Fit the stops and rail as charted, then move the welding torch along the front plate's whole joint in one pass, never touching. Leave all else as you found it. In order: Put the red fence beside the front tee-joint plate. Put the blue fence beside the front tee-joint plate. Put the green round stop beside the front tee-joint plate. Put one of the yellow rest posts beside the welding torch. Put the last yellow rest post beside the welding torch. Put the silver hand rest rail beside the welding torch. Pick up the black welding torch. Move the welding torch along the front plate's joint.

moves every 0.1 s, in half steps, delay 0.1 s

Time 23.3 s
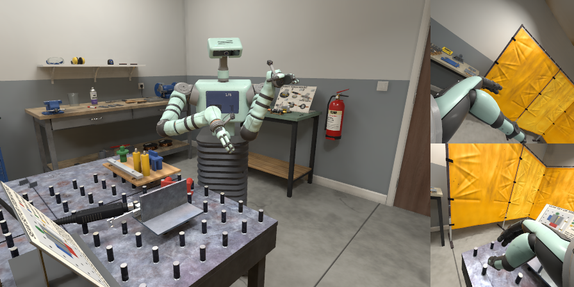C516 R521582510555580476485481403032t513517605i518561605m504561606e435575572 L567514516451508413413505550081t513510603i518411604m503411605e541580576

B490453578
B491455575
B491458571
B492460566
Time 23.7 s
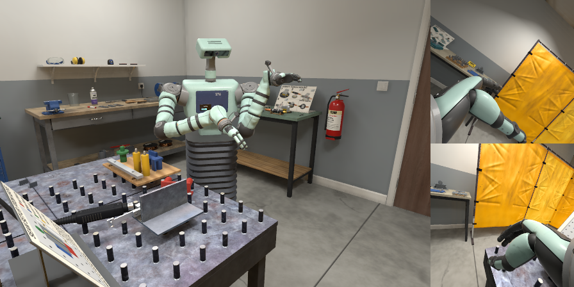C516 R533582521559580489507481402032t513517605i518561605m504561606e435575562 L576513537472508404404505528081t513510603i518411604m503411605e538580589

B492463561
B493468554
B494472546
B495477538
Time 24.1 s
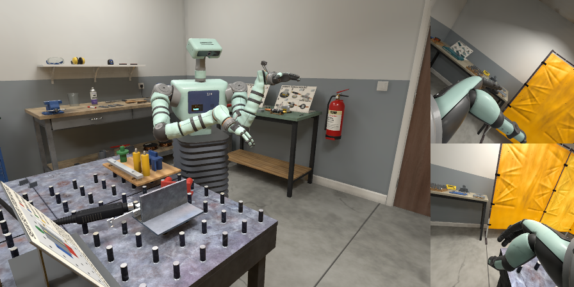C516 R539582529560580498522481404032t513517605i518561605m504561606e436575556 L579513552487508401401505513081t513510603i518411604m503411605e534580597

B495482530
B497488522
B498493512
hold
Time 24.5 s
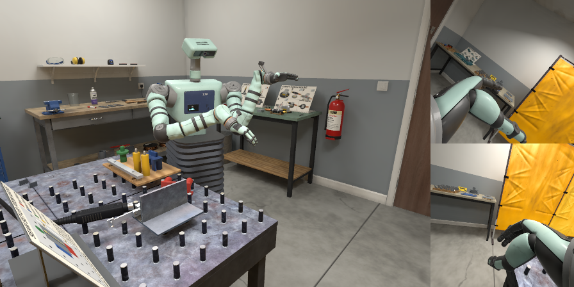C516 R542582534560580503530481407032t513517605i518561605m504561606e437575552 L580513561495508400400505505081t513510603i518411604m503411605e531580602

hold
hold
R490498499499496506500t500496500i500504501m500505500
R477500493498490514500t500491500i500509501m500509500
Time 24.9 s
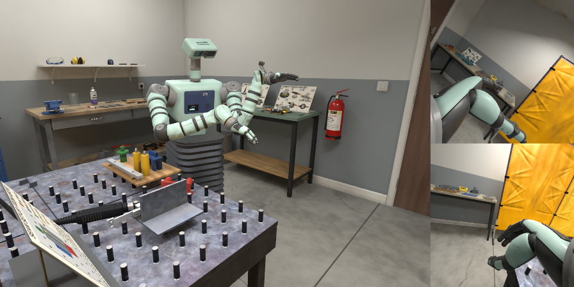C516 R541583534558581504532481407033t513516605i518562605m504562606e437575551 L581514561496508400400505505081t513510603i518411604m503411605e531580602

R466502488497486523500
R460504487497482527500
R458504485498480531500
R458504483496480531500
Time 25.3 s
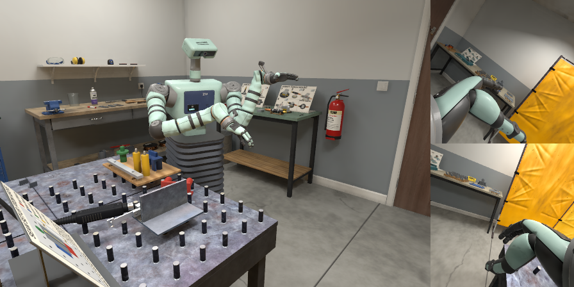C516 R534585532544590507544486411049t513509605i518570606m504570606e433571548 L581514561496508400400505505081t513510603i518411604m503411605e531580602

R458506483496480531500
R458506485498480531500
R458506485498480531500
R458506487498478531500
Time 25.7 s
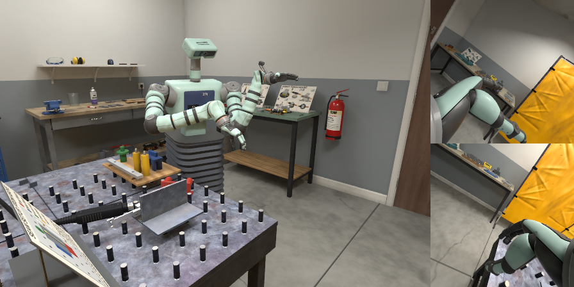C516 R523587527518598510561497421049t513508605i518570606m504570606e428562543 L581514561496508400400505505081t513510603i518411604m503411605e531580602

R456506487497476529500
R456508487499476526500
R454508489501474526500
R455508491501472524500
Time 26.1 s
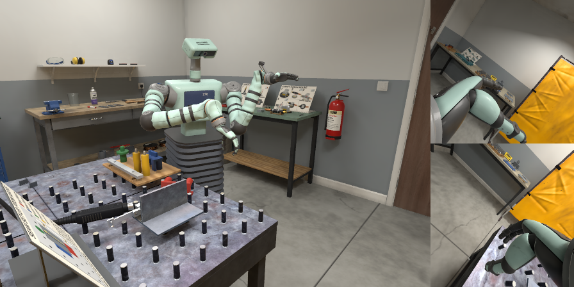C516 R513590524495599510574510434049t513508605i518570606m504570606e424558541 L581514561496508400400505505081t513510603i518411604m503411605e531580602

R457508491503472522500
R455508491505470522500
R455508493504470520500
R455508493504470520500
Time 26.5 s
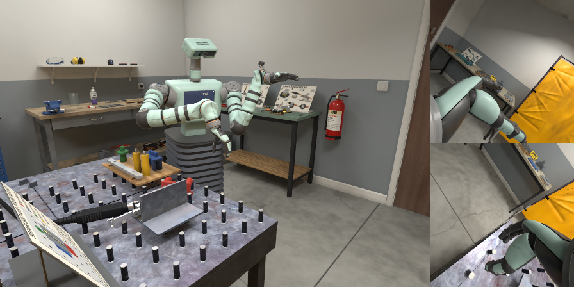C516 R502592522477597509585524453049t513508605i518570606m504570606e420556540 L581514561496508400400505505081t513510603i518411604m503411605e531580602

R457508495506468517500
R457508497508468515500
R457508495508468513500
R457508495508466513500
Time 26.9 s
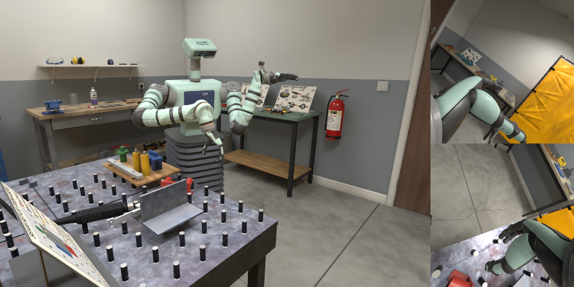C516 R493594521466594507590535473049t513508605i518570606m504570606e417555540 L581514561496508400400505505081t513510603i518411604m503411605e531580602

R459508497507466511500
R459508497507466509500
R461508497509466507500
R462508499509466505500
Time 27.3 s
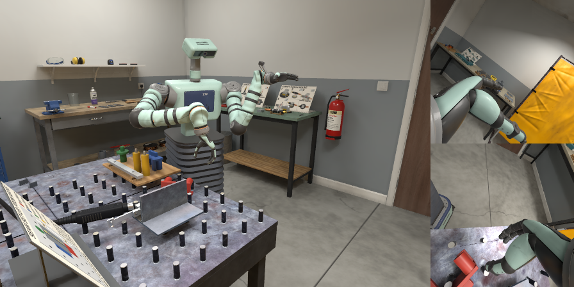C516 R483597519457590501590543502049t513508605i518570606m504570606e413555541 L580514561496508400400505505081t513510603i518411604m503411605e531580602

R462508499510464503500
R463508496510464501500
R465508496510466499500
R468508498510466497500
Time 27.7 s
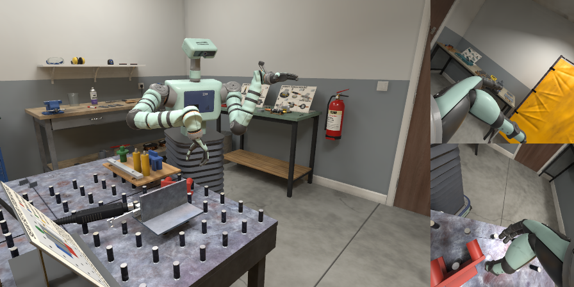C516 R475600518457590496586542530049t513508605i518570606m504570606e409557541 L580514561496508400400505505081t513510603i518411604m503411605e531580602

R468506498510466497500
R468506498509466495500
R470508500509466493500
R472508499509466493500
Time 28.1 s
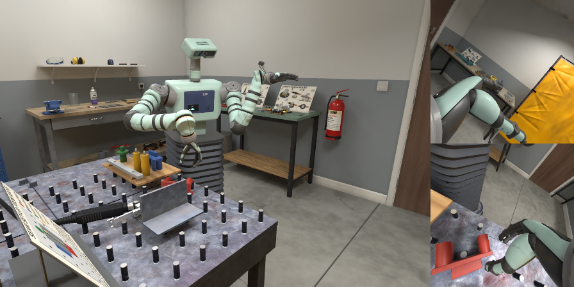C516 R469602517462592493578536551049t513508605i518570606m504570606e407558542 L580514561496508400400505505081t513510603i518411604m503411605e531580602

R471506497509466491500
R472506499507466489500
R474508499507468487500
R476506499506468485500
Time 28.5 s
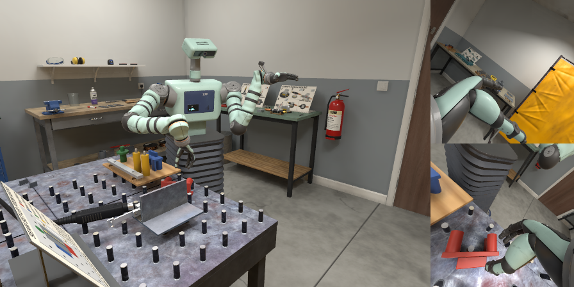C516 R463604516472595489564527572049t513508605i518570606m504570606e404560543 L580514561496508400400505505081t513510603i518411604m503411605e531580602

R478506499506468485500
R478506499508470483500e497518506
R480508498508470481500
R480508498506470481500
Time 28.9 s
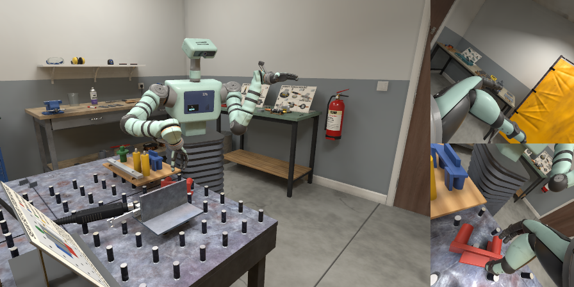C516 R458607515489599490545513588049t513508605i518570606m504570606e401564545 L580514561496508400400505505081t513510603i518411604m503411605e531580602

R480506498506472481500
R480506498506472481500
R480506498506470481500
R482506498506472483500
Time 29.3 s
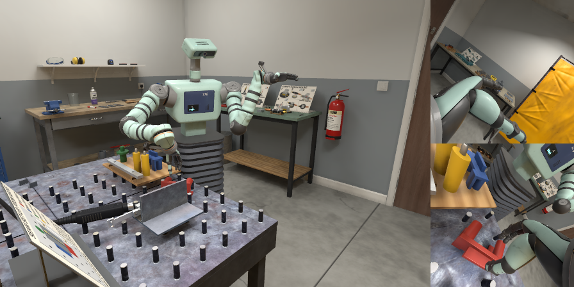C516 R454609514506600495526504597049t513508605i518570606m504570606e400566546 L580514561496508400400505505081t513510603i518411604m503411605e531580602

R488504499505478487500
R492502501503486490500
hold
R498498502500498500500
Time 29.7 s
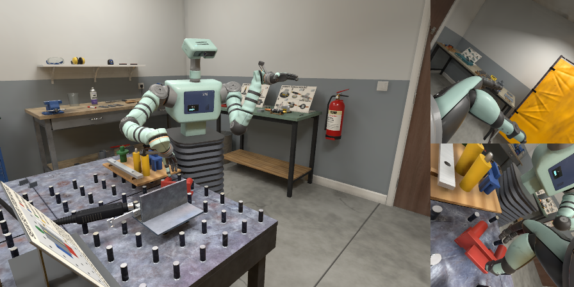C516 R452610514514599499515499599049t513508605i518570606m504570606e400566547 L580514561496508400400505505081t513510603i518411604m503411605e531580602

hold
hold
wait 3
R502494504
hold
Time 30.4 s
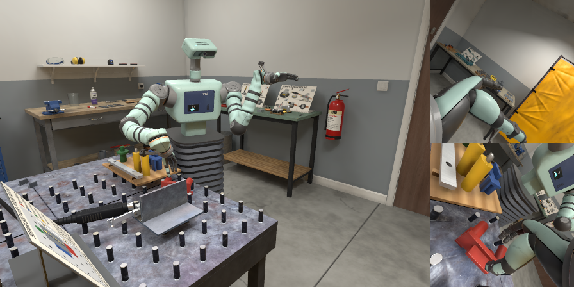C516 R452610514514599499514499599049t513508605i518570606m504570606e400566547 L580514561496508400400505505081t513510603i518411604m503411605e531580602

hold
hold
R502520502
R506542501
R508554501498500500500
